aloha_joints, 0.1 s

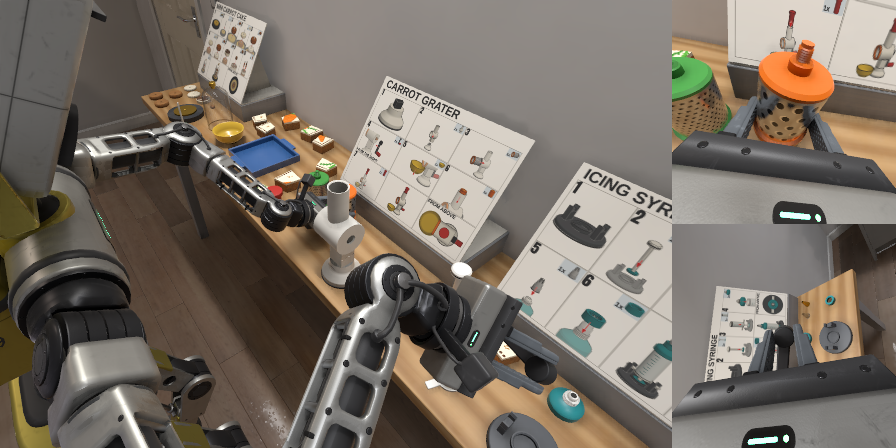R joints -36 89 55 119 40 -87 -63, 439 -535 1152, 59 -65 -49, -74 -19 -65, 26. L joints 77 19 -107 86 3 -66 -79, 627 55 905, 93 1 -37, -2 -100 -6, 67. Torso joints 411. Base. Camera 132 -565 1558, 45 59 -67, 79 -61 0
[1.339, 0.324, -1.870, 1.496, 0.049, -1.153, -1.372, 0.61, -0.626, 1.558, 0.952, 2.075, 0.702, -1.526, -1.096, 0.24, 0.411, 0.000, 0.000, 0.000]

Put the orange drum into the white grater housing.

[1.489, 0.333, -1.869, 1.592, 0.244, -1.239, -1.618, 0.52, -0.608, 1.411, 0.935, 2.071, 0.611, -1.208, -1.087, 0.00, 0.411, 0.000, 0.000, 0.000]
